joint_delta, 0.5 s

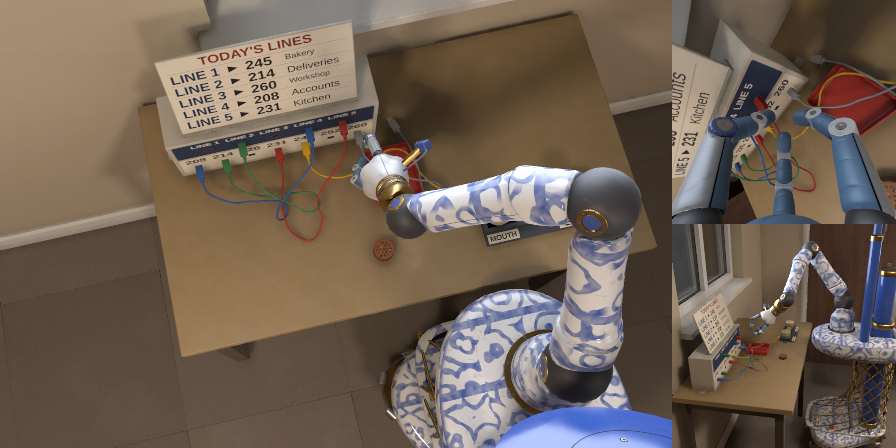R joints 13 33 57 126 72 -46 118, 531 222 155, 70 5 -71, -71 -6 -71, 24, tips 0 -20 147, 17 10 146, -17 10 147. Torso joints 518. Base. Camera 76 387 1510, 24 -5 -97, -23 -97 -1

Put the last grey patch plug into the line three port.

R592606439357701628108501t500500500i501500500m499500500 B500500500
